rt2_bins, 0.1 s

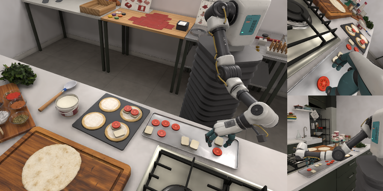R 544 -343 61, 0 -1 -100, -33 -94 1, 51, tips 15 13 124, 24 79 125, 6 80 125, -10 40 66, -22 39 60. Base. Camera 977 -815 758, -74 21 -64, 22 97 6

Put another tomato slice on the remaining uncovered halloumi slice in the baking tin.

0 129 130 122 129 128 128 118 128 128 128 128 128 128 128 128 128 128 128 128 128 128 128 128 128 128
